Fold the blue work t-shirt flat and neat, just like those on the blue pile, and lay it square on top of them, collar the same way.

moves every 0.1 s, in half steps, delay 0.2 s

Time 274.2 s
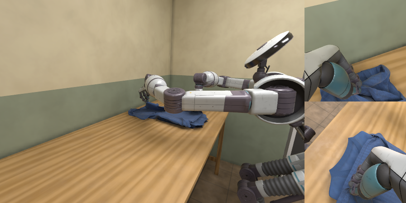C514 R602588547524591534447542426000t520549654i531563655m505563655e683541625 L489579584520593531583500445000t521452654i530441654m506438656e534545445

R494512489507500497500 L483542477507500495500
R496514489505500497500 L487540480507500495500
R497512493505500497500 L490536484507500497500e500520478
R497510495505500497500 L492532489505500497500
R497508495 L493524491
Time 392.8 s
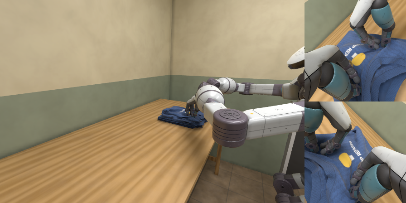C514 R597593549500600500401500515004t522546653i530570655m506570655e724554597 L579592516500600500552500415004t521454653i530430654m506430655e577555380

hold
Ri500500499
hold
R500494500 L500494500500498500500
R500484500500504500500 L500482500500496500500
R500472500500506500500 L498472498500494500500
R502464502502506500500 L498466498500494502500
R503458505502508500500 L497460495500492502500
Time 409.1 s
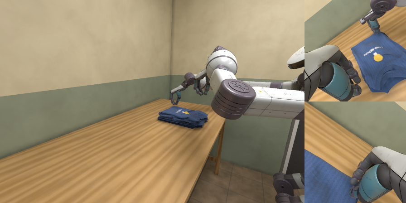C514 R556585578500600500417500555004t522546653i530570654m506570655e691546584 L589543494512599493582486445004t521454653i530430655m506429655e576528381

R498520500
hold
R502500500
hold
hold
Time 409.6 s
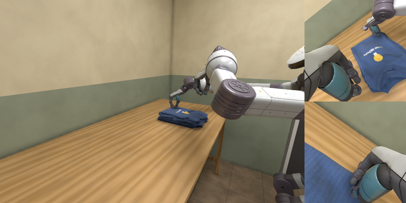C514 R555592578500600500416500555004t522546653i530570654m506570655e691550583 L589543494512599493582486445004t521454653i530430655m506429655e576528381

hold
hold
R498502500
hold
hold
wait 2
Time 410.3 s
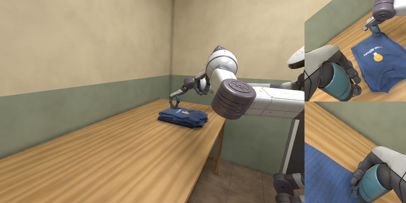C514 R555592578500600500416500555004t522546653i530570654m506570655e691550583 L589543494512599493582486445004t521454653i530430655m506429655e576528381

R500502502
R499506504
R499506504e500492502
R497506506e498494500
R497502508
R497502508
R496502510
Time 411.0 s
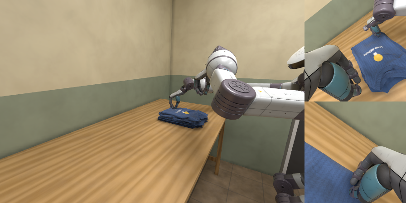C514 R555594579500600500417500555004t522546653i530570654m506570655e691550583 L589543494512599493582486445004t521454653i530430655m506429655e576528381

R496502512
R496500512
R496500512
R496500510
R497502508t499501501i500500501
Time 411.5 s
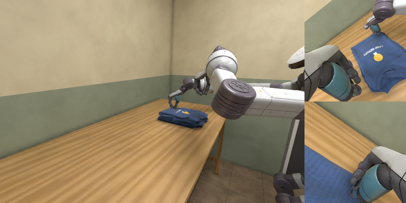C514 R554594581500600500416500555004t522546653i530570654m506570655e690550583 L589543494512599493582486445004t521454653i530430655m506429655e576528381

hold
Rt499501500
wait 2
Ri500501500
hold
R500498502
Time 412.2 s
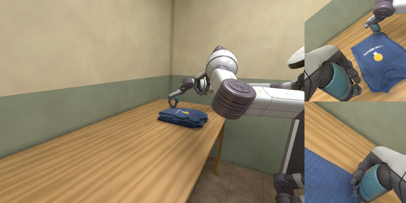C514 R553594583500600500417500555003t521546654i530570655m506570655e690550582 L589543494512599493582486445004t521454653i530430655m506429655e576528381

R498486500500498498500
R498474498i501501500
R499464494502494500500
R500460490502492500500i500500499
R499462482500488500500i499500500
R501470468500484500500
